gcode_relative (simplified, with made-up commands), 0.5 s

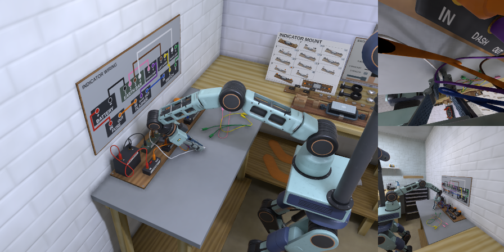R 519 -22 23, -55 -44 -71, 62 -78 0, 11. Base. Camera 147 967 1009, 31 -71 -63, -92 -40 0

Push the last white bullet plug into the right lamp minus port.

G91 G1 X2.5 Y-15.6 Z69.3 A4.3 B-8.4 C-2.5 S0.3
